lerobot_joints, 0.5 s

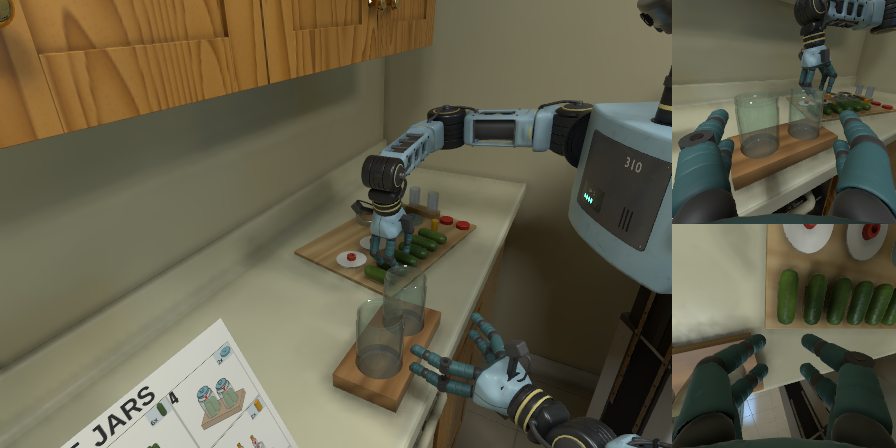R joints 85 36 -91 95 -93 101 5, 458 -172 125, -15 -20 -97, -57 -78 25, 36, tips 18 -26 131, 19 26 131, -19 26 131, -19 -26 131. L joints -5 73 -39 121 22 27 114, 406 129 137, 53 -85 0, -85 -53 0, 112, tips 19 66 131, 19 -66 131, -19 -66 131, -19 66 131. Torso joints 808. Base. Camera 576 637 622, 1 -89 -46, -100 0 -3
{"right_j1.pos": 85.1, "right_j2.pos": 35.8, "right_j3.pos": -91.2, "right_j4.pos": 94.7, "right_j5.pos": -93.1, "right_j6.pos": 100.7, "right_j7.pos": 5.2, "right_grip.pos": 32, "right_thumb_x.pos": 18.5, "right_thumb_y.pos": -26.4, "right_thumb_z.pos": 131.1, "right_index_x.pos": 18.6, "right_index_y.pos": 25.9, "right_index_z.pos": 130.9, "right_middle_x.pos": -18.6, "right_middle_y.pos": 26.1, "right_middle_z.pos": 130.8, "right_ring_x.pos": -18.6, "right_ring_y.pos": -26.2, "right_ring_z.pos": 130.7, "left_j1.pos": -4.7, "left_j2.pos": 72.8, "left_j3.pos": -39.2, "left_j4.pos": 121.0, "left_j5.pos": 22.4, "left_j6.pos": 27.1, "left_j7.pos": 114.1, "left_grip.pos": 100, "left_thumb_x.pos": 18.6, "left_thumb_y.pos": 66.1, "left_thumb_z.pos": 131.1, "left_index_x.pos": 18.6, "left_index_y.pos": -66.1, "left_index_z.pos": 131.1, "left_middle_x.pos": -18.6, "left_middle_y.pos": -66.1, "left_middle_z.pos": 131.0, "left_ring_x.pos": -18.6, "left_ring_y.pos": 66.1, "left_ring_z.pos": 131.1, "t1.pos": 807.8, "forward.pos": 0.0, "left.pos": 0.0, "turn_left.pos": 0.0}

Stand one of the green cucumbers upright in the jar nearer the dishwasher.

{"right_j1.pos": 80.1, "right_j2.pos": 36.9, "right_j3.pos": -93.8, "right_j4.pos": 92.4, "right_j5.pos": -96.5, "right_j6.pos": 95.9, "right_j7.pos": 8.0, "right_grip.pos": 33, "right_thumb_x.pos": 18.5, "right_thumb_y.pos": -26.4, "right_thumb_z.pos": 131.2, "right_index_x.pos": 18.6, "right_index_y.pos": 26.3, "right_index_z.pos": 130.9, "right_middle_x.pos": -18.6, "right_middle_y.pos": 26.4, "right_middle_z.pos": 130.9, "right_ring_x.pos": -18.6, "right_ring_y.pos": -26.6, "right_ring_z.pos": 130.8, "left_j1.pos": -4.7, "left_j2.pos": 72.8, "left_j3.pos": -39.2, "left_j4.pos": 121.0, "left_j5.pos": 22.4, "left_j6.pos": 27.2, "left_j7.pos": 114.1, "left_grip.pos": 100, "left_thumb_x.pos": 18.6, "left_thumb_y.pos": 66.1, "left_thumb_z.pos": 131.0, "left_index_x.pos": 18.6, "left_index_y.pos": -66.1, "left_index_z.pos": 131.1, "left_middle_x.pos": -18.6, "left_middle_y.pos": -66.1, "left_middle_z.pos": 131.1, "left_ring_x.pos": -18.6, "left_ring_y.pos": 66.1, "left_ring_z.pos": 131.0, "t1.pos": 807.9, "forward.pos": -0.1, "left.pos": 0.1, "turn_left.pos": 0.0}
